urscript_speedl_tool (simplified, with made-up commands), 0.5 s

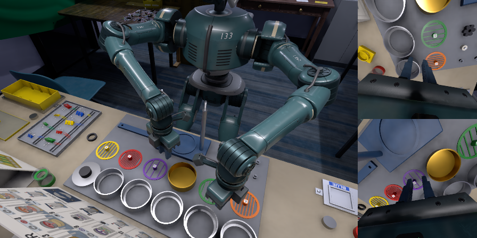R -60 575 418, 0 100 0, 69 0 -73, 24. L 111 554 239, 1 100 1, 74 -1 68, 24. Base. Camera 672, -1 70 71, 100 2 0

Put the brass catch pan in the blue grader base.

right: speedl(in_tool([-0.006, 0.046, 0.039, 0.01, 0.00, -0.12]), a=5)
right: rq_move(198)
left: speedl(in_tool([-0.004, -0.004, 0.054, 0.00, 0.00, -0.17]), a=5)
left: rq_move(198)
set_base([0.000, 0.000, 0.000])
